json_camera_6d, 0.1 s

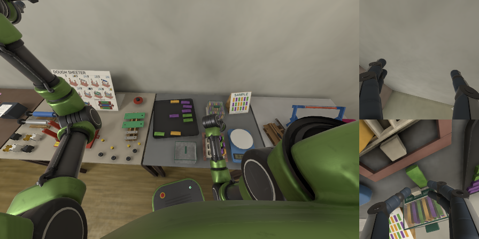R 244 42 854, 5 2 100, -92 -38 6, 33, tips 0 -26 146, 12 24 147, -12 24 147. L -499 -397 320, -39 -89 24, -22 34 91, 126, tips 0 75 145, 12 -74 147, -12 -74 147. Base. Head -14 57. Camera 781, 0 -54 -84
{"right": {"position": [0.244, 0.042, 0.854], "rotation": [-0.384, 0.924, -0.002, -0.922, -0.383, 0.060], "gripper": 0.033, "thumb": [0.000, -0.026, 0.146], "index": [0.012, 0.024, 0.147], "middle": [-0.012, 0.024, 0.147]}, "left": {"position": [-0.499, -0.397, 0.320], "rotation": [0.895, -0.303, 0.328, -0.220, 0.340, 0.915], "gripper": 0.126, "thumb": [0.000, 0.075, 0.145], "index": [0.012, -0.074, 0.147], "middle": [-0.012, -0.074, 0.147]}, "base": [0.000, 0.000, 0.000], "head": [-0.242, 0.994]}

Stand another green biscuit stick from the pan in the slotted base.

{"right": {"position": [0.240, 0.054, 0.867], "rotation": [-0.363, 0.932, -0.014, -0.931, -0.362, 0.050], "gripper": 0.033, "thumb": [0.000, -0.026, 0.146], "index": [0.012, 0.024, 0.147], "middle": [-0.012, 0.024, 0.147]}, "left": {"position": [-0.499, -0.397, 0.320], "rotation": [0.895, -0.303, 0.327, -0.219, 0.340, 0.915], "gripper": 0.126, "thumb": [0.000, 0.075, 0.145], "index": [0.012, -0.074, 0.147], "middle": [-0.012, -0.074, 0.147]}, "base": [0.000, 0.000, 0.000], "head": [-0.240, 0.994]}
